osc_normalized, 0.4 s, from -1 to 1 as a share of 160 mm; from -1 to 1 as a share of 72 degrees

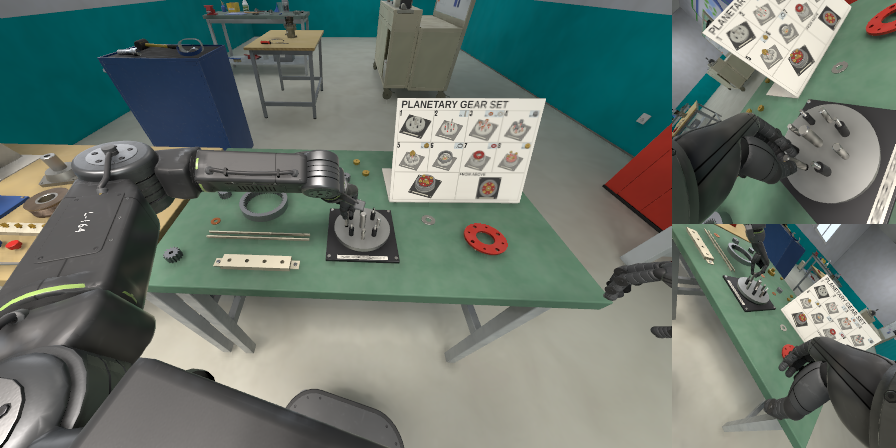R 353 -341 190, 0 0 -100, 82 58 0, 40, tips 13 13 105, 18 66 105, 3 65 105, -10 66 102, -23 68 92. L 534 105 84, 0 0 -100, -98 20 0, 3, tips 12 -31 104, 21 -46 106, 5 -46 106, -8 -35 51, -18 -34 46. Base. Head 16 47. Camera 129 20 494, 65 18 -74, 27 -96 0

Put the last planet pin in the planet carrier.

[0.000, 0.000, 0.000, 0.000, 0.000, 0.000, 0.01, 0.000, 0.000, 0.000, 0.000, 0.000, 0.000, 0.000, 0.000, 0.000, 0.000, 0.000, 0.000, 0.000, 0.000, 0.000, -0.001, -0.003, -0.023, -0.003, -0.001, 0.000, 1.00, 0.000, 0.000, 0.000, 0.000, 0.000, 0.000, 0.000, 0.000, 0.000, 0.000, 0.000, 0.000, 0.000, 0.000, 0.000, 0.000, 0.000, 0.000, 0.000, 0.000]
